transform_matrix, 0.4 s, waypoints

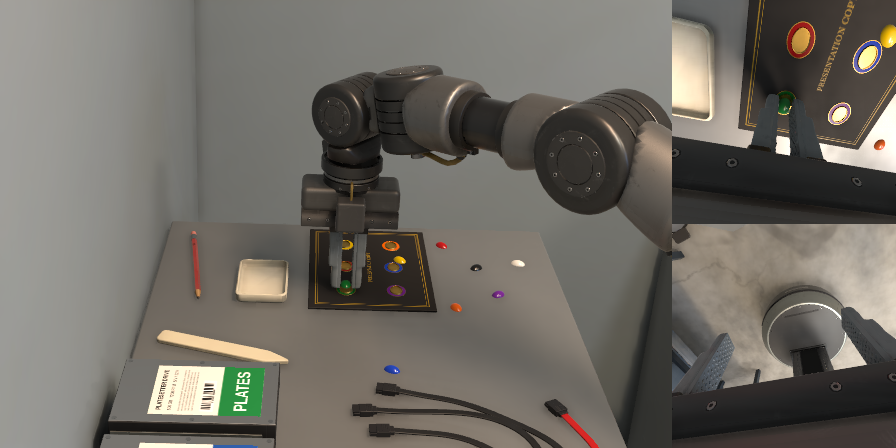R 456 35 64, 0 0 -100, 0 -100 0, 110. L 458 809 21, -1 1 -100, 15 -99 -1, 13. Camera -678 673 629, 90 12 -43, 15 -99 4
right matrix: 1.000 0.001 -0.001 0.456 0.001 -1.000 -0.001 0.035 -0.001 0.001 -1.000 0.064; gripper: 0.110
left matrix: 0.989 0.150 -0.005 0.458 0.150 -0.989 0.005 0.809 -0.004 -0.006 -1.000 0.021; gripper: 0.013

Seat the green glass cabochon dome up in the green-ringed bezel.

right matrix: 1.000 0.001 0.000 0.456 0.001 -1.000 -0.001 0.034 0.000 0.001 -1.000 0.064
left matrix: 0.988 0.152 -0.005 0.458 0.152 -0.988 0.005 0.809 -0.004 -0.006 -1.000 0.015; gripper: 0.012
